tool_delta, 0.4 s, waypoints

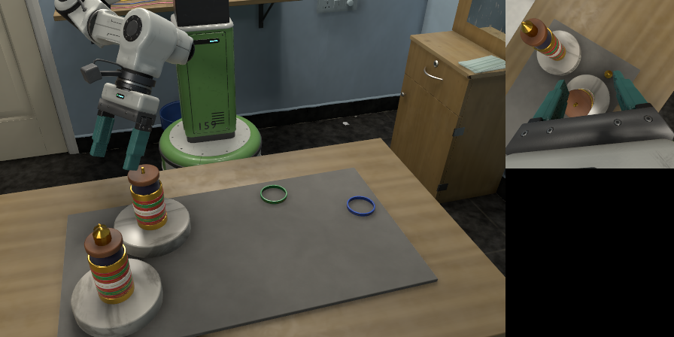R -252 475 698, -29 83 -47, -84 1 54, 73. Base. Camera 669, 0 58 81, 100 1 0

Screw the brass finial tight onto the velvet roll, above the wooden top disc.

R502531538478459550500 B500500500
